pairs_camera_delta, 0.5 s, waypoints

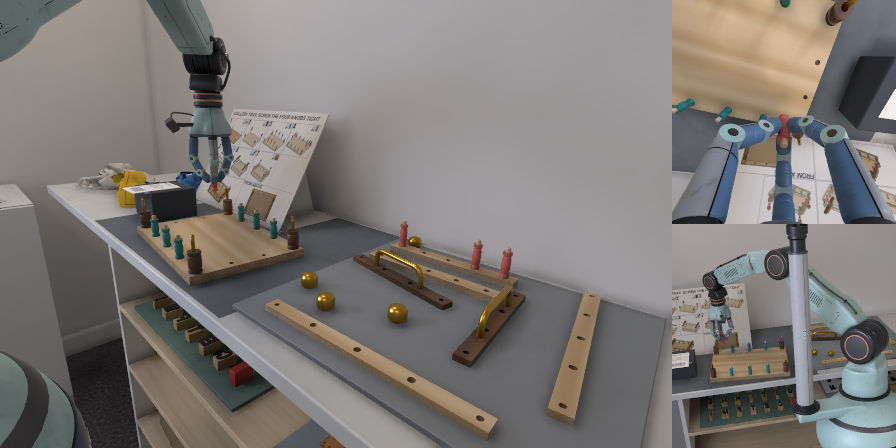R -278 -107 865, -3 96 29, -40 -28 88, 9, tips 0 -12 146, 10 6 146, -12 6 146. Base. Camera 284, 3 -95 -30

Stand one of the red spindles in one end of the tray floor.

position x=-39 y=+43 z=+34 rotation rx=+0.4 ry=-1.5 rz=-0.2 grip=-9 thumb thumb_x=+0 thumb_y=+10 thumb_z=-5 index index_x=-14 index_y=-7 index_z=-8 middle middle_x=+12 middle_y=-9 middle_z=-8 | base forward=+0 left=+0 turn_left=+0.0
